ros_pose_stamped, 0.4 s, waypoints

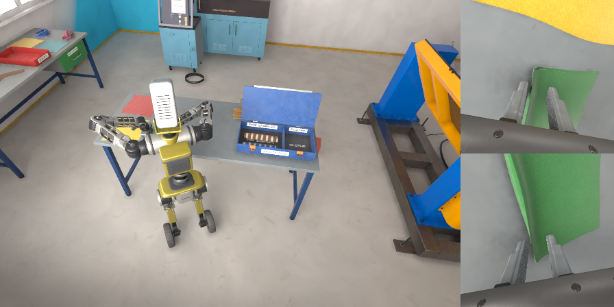R 318 -78 27, 29 -17 -94, 81 -47 34, 28. L 428 112 28, 30 -17 -94, 82 -47 34, 28. Base. Camera -1125 105 1386, 63 -27 -73, -37 -93 2
right_pose: {position: {x: 0.3179, y: -0.0785, z: 0.0273}, orientation: {x: 0.854, y: 0.491, z: 0.085, w: 0.150}}
right_gripper: {position: 0.0280}
left_pose: {position: {x: 0.4277, y: 0.1120, z: 0.0280}, orientation: {x: 0.852, y: 0.494, z: 0.087, w: 0.150}}
left_gripper: {position: 0.0280}
base: {forward: 0.0000, left: 0.0000, turn_left: 0.000}

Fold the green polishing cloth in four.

right_pose: {position: {x: 0.3173, y: -0.0783, z: 0.0287}, orientation: {x: 0.854, y: 0.491, z: 0.086, w: 0.150}}
left_pose: {position: {x: 0.4262, y: 0.1129, z: 0.0296}, orientation: {x: 0.852, y: 0.494, z: 0.087, w: 0.150}}
